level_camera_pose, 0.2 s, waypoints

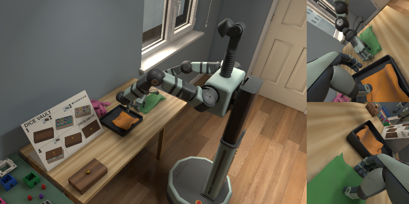R 0 1180 1415, 3 100 0, -61 2 -80, 44, tips 13 11 105, 18 68 105, 3 67 106, -10 68 102. L -75 1051 1254, 2 100 8, -26 8 -96, 41, tips 13 -13 104, 20 -66 105, 5 -66 105, -8 -34 55. Base. Camera 1194, 5 62 79, 100 -8 0
R500795604503600500439502420044t500500500i500500500m500500500r500500500 L481763564502600508474508404041t500500500i500500500m500500500r500500500 B500500500

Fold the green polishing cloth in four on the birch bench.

R500796604503600500439502420044t500499500
